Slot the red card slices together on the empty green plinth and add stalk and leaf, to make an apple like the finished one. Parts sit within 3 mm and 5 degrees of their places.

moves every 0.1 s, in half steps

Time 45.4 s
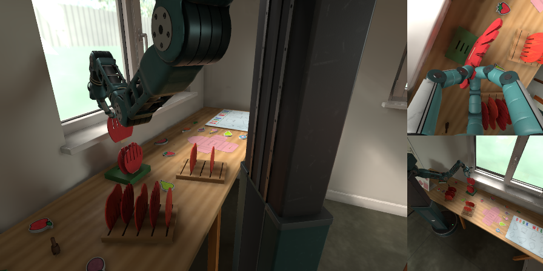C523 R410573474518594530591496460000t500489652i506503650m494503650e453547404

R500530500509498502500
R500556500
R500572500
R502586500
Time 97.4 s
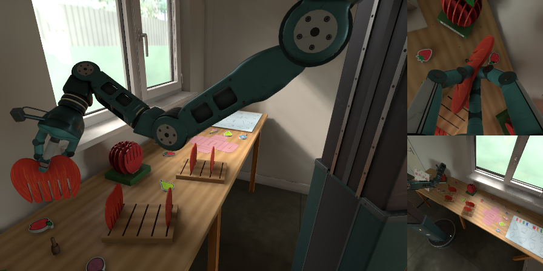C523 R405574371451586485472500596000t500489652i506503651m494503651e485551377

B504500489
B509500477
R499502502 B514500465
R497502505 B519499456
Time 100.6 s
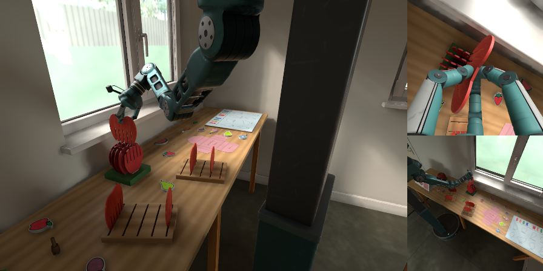C523 R415583483453586519540501592000t500489652i506503651m494503651e481553434

R500508498498500500500
hold
R500500502500500500500
hold
hold
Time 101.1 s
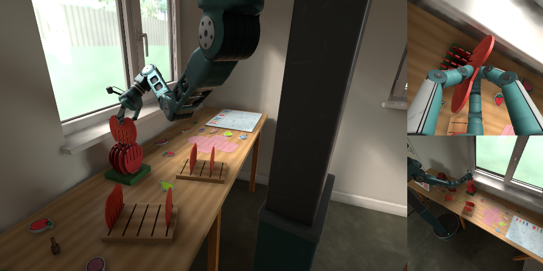C523 R415583483453586519540501592000t500489652i506503651m494503651e481553434

R500506498
R500514498
R500518500
R500518500
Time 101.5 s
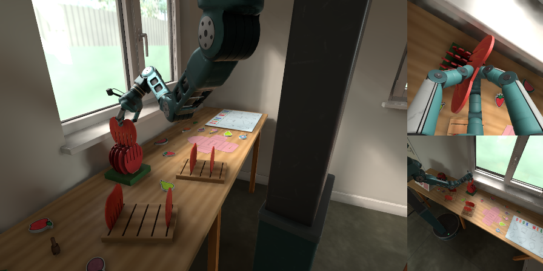C523 R415586483453586519540501592000t500489652i506503651m494503651e481554433

R502518500
R502518500
R500522500
R500530500
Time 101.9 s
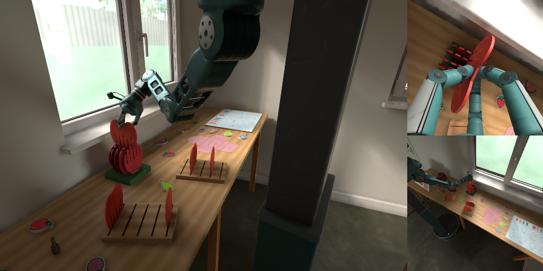C523 R415589483453586519540501592000t500489652i506503651m495503651e482555433

R500536498m527485478
R500540500
R500538500
R500532500
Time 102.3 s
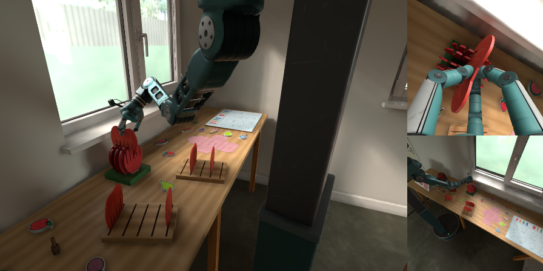C523 R415597483453586519540501592000t500489652i506503651m495503651e482556432

R500520500
hold
hold
hold
R502504500
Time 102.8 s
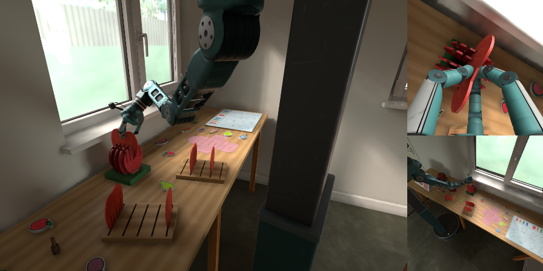C523 R415599483453586519540501592000t500489652i506503651m495503651e482556432

R502508500
R502510500
R502510500
R502508500
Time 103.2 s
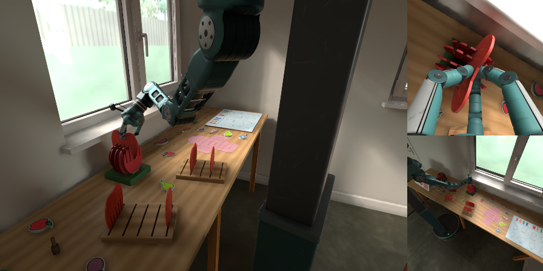C523 R416601483453586519540501592000t500489652i506503651m495503651e483557431

R500510500
R500510500
R500510500
hold
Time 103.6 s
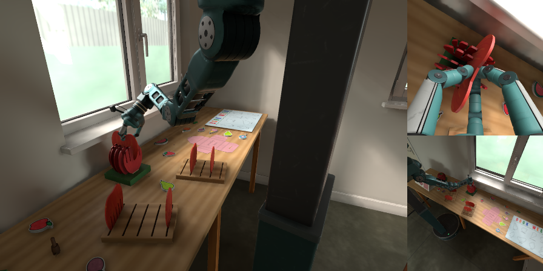C523 R416603483453586519540501592000t500489652i506503651m495503651e483557431

hold
hold
hold
R498506500
R498514500500498498500
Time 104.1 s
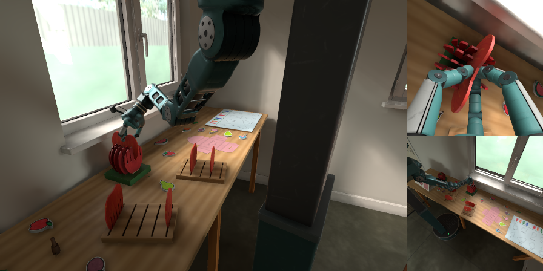C523 R416603483453586519540501592000t500489652i506503651m495503651e483557431

R498520499
R498520499
R498514500
hold
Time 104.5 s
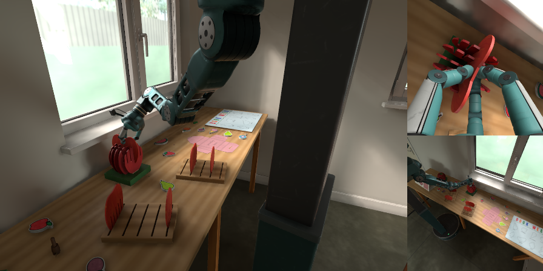C523 R415606483454587518539501592000t500489652i506503651m495503651e482556432

hold
hold
Rt500513493i485492490m515492490
Rt500499500i499500500m501500500
Ri501500500m499500500
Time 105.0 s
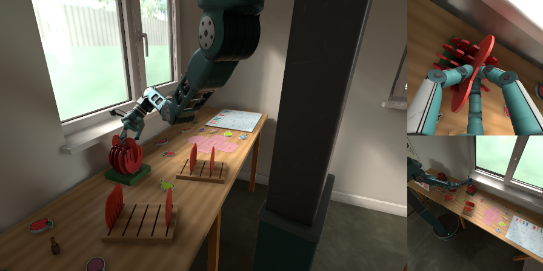C523 R415607483454587518539501592002t500487653i507504652m494504652e482556432

Rt500499500i501501500m499501500
Rt500499499i501501499m498501499
R500502498t500498499i502501499
Rm498501499
hold
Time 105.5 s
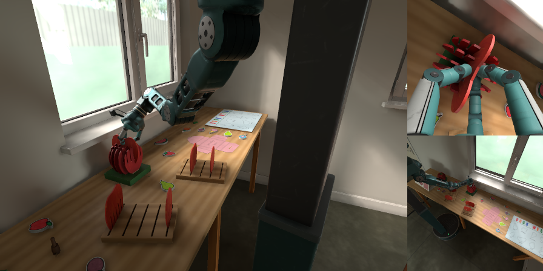C523 R415607483454587518539501592007t500485652i509505651m492505651e482556431

R500488500t500501500m499501500
R500470500t500502500
R498452500
R500442500
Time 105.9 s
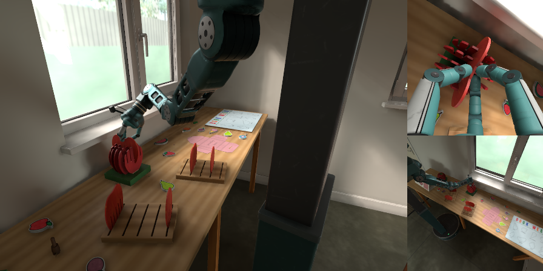C523 R415602483454587518539501592007t500486652i509505651m491505651e482556432

R510450491500502500500t500504501i498499502m501499502
R531470474502504501500
R534490470503504503500t500504501i497499501
R520500481t500505500i495497500m504498500
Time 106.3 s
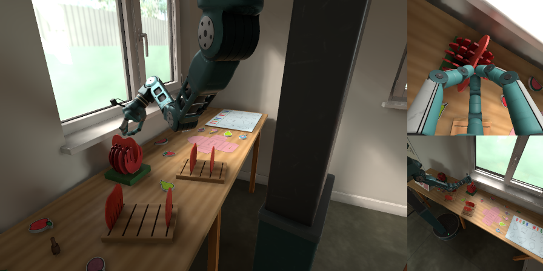C523 R420595479453586521541500591003t500489653i508505653m491505653e486561428

R505512495t500506500m505497500
R500526500t500502499i498499499m502499499
R499534502t500505497i493496496m506496497
R500536500t500506497i492495496m506496497
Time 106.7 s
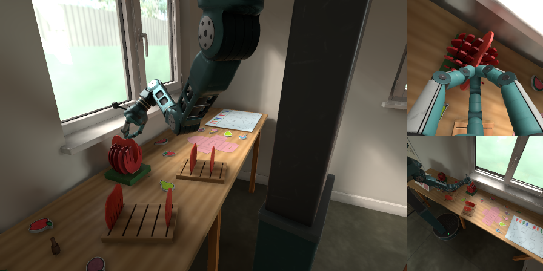C523 R420598478453586521541501591000t500491653i507504653m494504652e487563426

R500538500
R502540500
R500538500i493496496
R498534500m504498497
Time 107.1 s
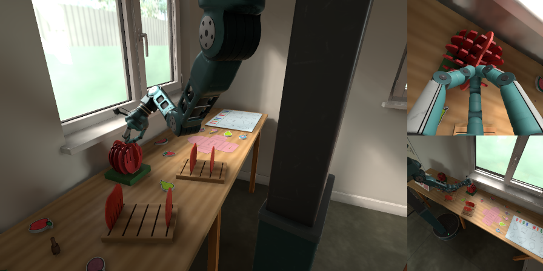C523 R421604478453586521541501591000t500492653i507504654m494503653e487564425

R498526500
Rt500505497
hold
hold
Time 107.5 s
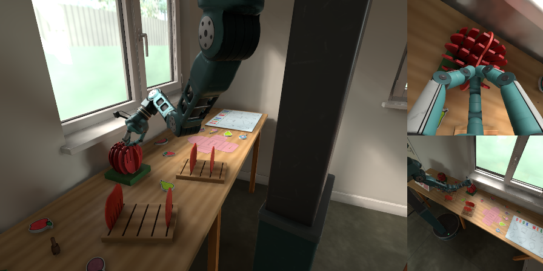C523 R421607478453586521541501591000t500492653i506504654m494504652e487564425

hold
R500486500t500503498i496498497m502499498
R504466501501502498500t500496499i503502498m496502499
R516458507504516493500t500488500i511506499m489506500
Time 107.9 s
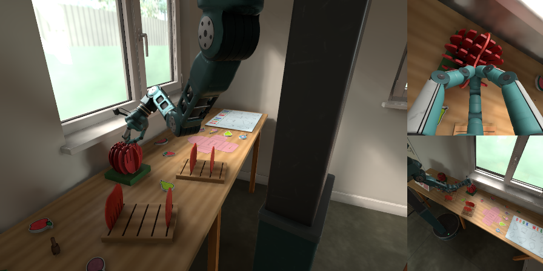C523 R421603479454586522542499591002t500490652i508504652m492505651e487564425

R533464511505530487500t500486500i513507500m488507501
R546474514505542485500t500490500m490506501
R551482517506548482500
R555490516507550484500t500499500i502501500m498501500
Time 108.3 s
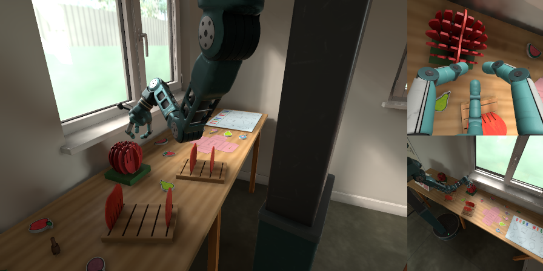C523 R431598482474589537567489573027t500478652i519511653m481511652e489567421

R555492514507552488500
R556494512506552490500
R556494510506552492500t500501500i499500500m501500500
R555496508507554494500
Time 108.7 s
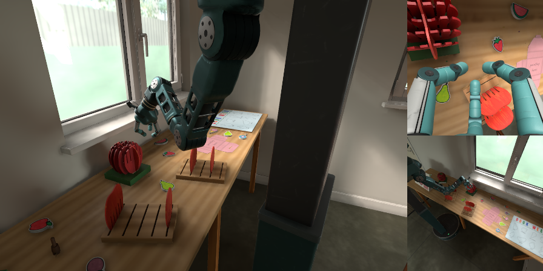C523 R444596485495588547589482543027t500478652i519511653m481511652e492571416

R552498504505554497500
R550500503506554499500
R550502503504554501500
R548504501505554503500
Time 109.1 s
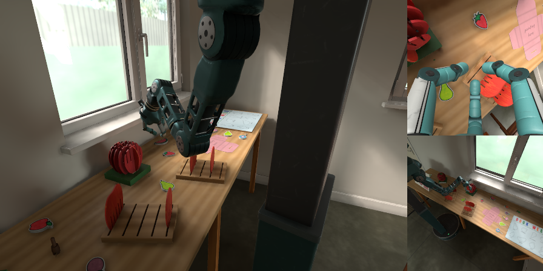C523 R455596486514587548598481505026t500479652i519511653m481511652e494575411

R547508499505552505500
R544510496508552506500
R542512496508552508500
R540514497509552510500
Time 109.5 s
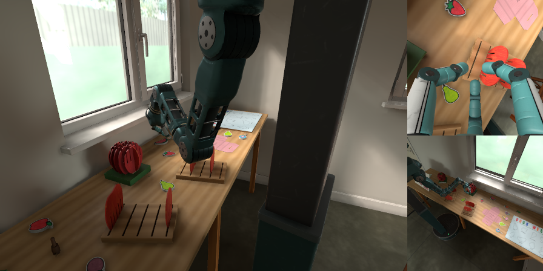C523 R465599485527586544594488468026t500479652i519511653m481511652e497577405

R538514497509552510500
R536516496509548510500
R530514495509542510500
R522512497508532508500
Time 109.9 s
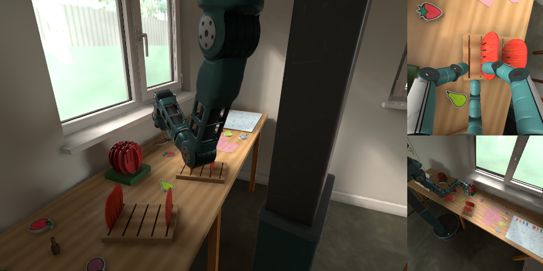C523 R472602485533586539579497438026t500479652i519511653m481511652e499579401

R514508499505522505500
R508506498503512503500
hold
R500500500
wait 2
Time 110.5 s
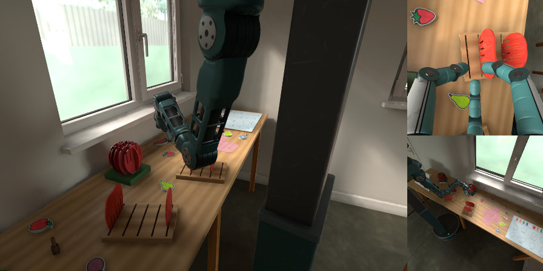C523 R473603484534586538574500432026t500479652i519511653m481511652e500579400

B496500506
B489500517
B480499531
B472499543
